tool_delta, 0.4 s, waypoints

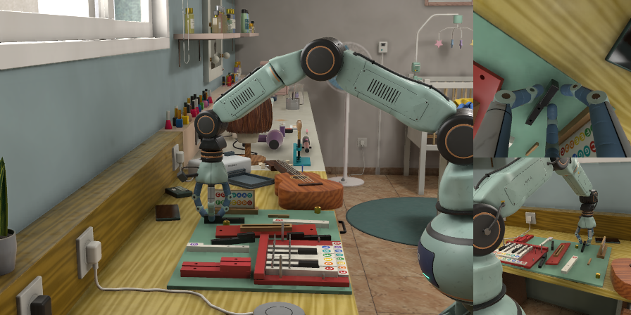R -71 487 1650, -1 100 0, 1 0 100, 33, tips 0 -24 147, 21 12 146, -21 12 147. Base. Camera 521, 0 20 98, 100 1 0

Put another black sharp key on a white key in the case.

R500500501500500500486t500507500i494497500m506496500
